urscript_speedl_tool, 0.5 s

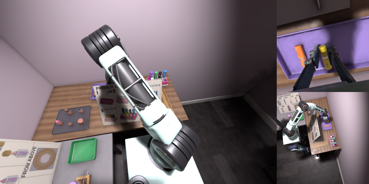R -188 684 528, -1 100 0, -98 -1 -18, 21. Base. Head -10 54. Camera 735, 0 81 59, 100 0 0

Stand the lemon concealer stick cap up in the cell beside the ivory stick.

speedl(in_tool([-0.014, -0.104, -0.162, 0.18, 0.14, 0.87]), a=5)
rq_move(254)
set_base([0.000, 0.000, 0.000])
set_head([0.00, 0.00])
